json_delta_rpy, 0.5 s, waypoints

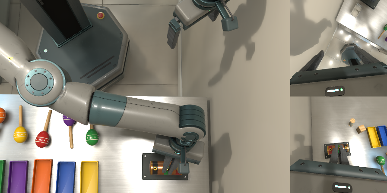R 824 -8 118, 32 -38 -87, -77 -64 0, 7. L 544 260 280, 0 0 -100, 0 -100 0, 128. Camera 717 -18 963, -14 10 -99, 57 82 0

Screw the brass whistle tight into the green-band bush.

{"right": {"position": {"x": 0.8, "y": 0.9, "z": -1.4}, "rotation": {"roll": 0.2, "pitch": -0.1, "yaw": -1.7}, "grip": 0.00}, "left": {"position": {"x": 0.5, "y": -0.1, "z": -0.2}}}
